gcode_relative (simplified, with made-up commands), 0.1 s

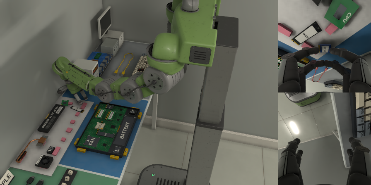R 139 -614 80, 0 0 -100, 96 -27 0, 126, tips 18 -74 147, 18 74 147, -18 74 147, -18 -74 147. L 555 -87 25, -25 -22 -94, 66 -75 0, 23, tips 18 19 131, 18 -20 131, -18 -6 130, -18 6 130. Base. Camera -48 1121 1109, 18 -77 -62, -97 -25 2

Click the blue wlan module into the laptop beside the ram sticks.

T2 G91 G1 X-4.7 Y1.4 Z7.6 A0.0 B-0.1 C6.5 S8.6
